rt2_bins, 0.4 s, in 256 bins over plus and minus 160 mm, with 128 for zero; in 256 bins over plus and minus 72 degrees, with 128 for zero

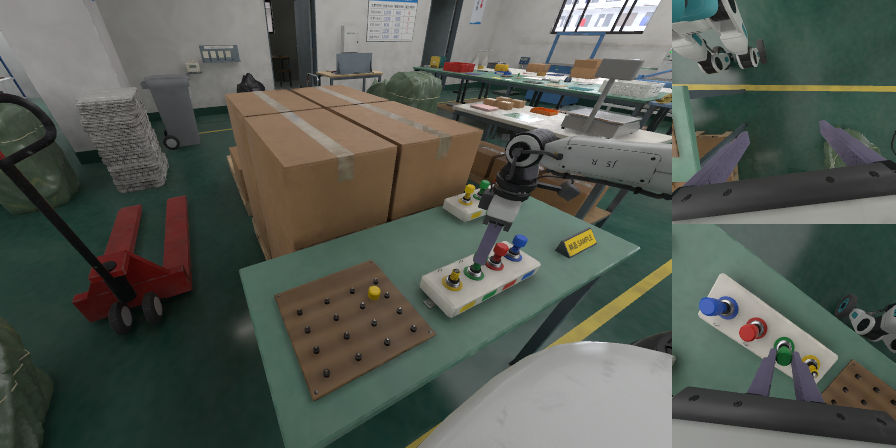R 316 -598 103, 1 0 -100, -31 95 0, 28. L 417 342 281, 0 0 -100, 0 100 0, 128. Base. Camera 142 -50 527, 66 -46 -59, -58 -82 0

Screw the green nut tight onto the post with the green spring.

0 129 128 128 128 128 185 170 128 128 128 128 128 128 0 128 128 128
